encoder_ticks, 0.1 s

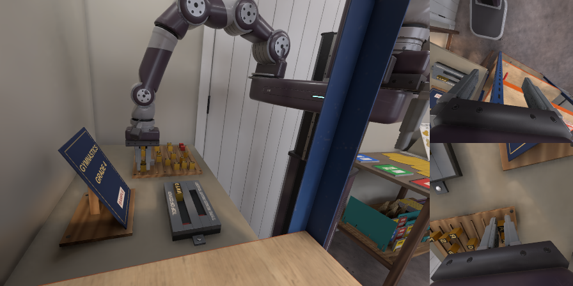R joints 11 66 17 76 0 21 97, 488 -271 884, -1 0 -100, 95 -31 -1, 17. L joints 5 5 19 142 0 13 -5, 269 208 1111, 0 0 -100, 0 100 0, 94. Torso joints 878. Base. Camera 672 307 1166, -60 -74 -30, -79 60 11
2171,2801,2240,2915,2048,2286,3156,17,2108,2104,2267,3667,2046,2199,1990,94,878,0,0,2048

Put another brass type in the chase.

2172,2794,2240,2921,2048,2287,3155,10,2108,2104,2267,3668,2046,2198,1990,94,878,0,0,2048
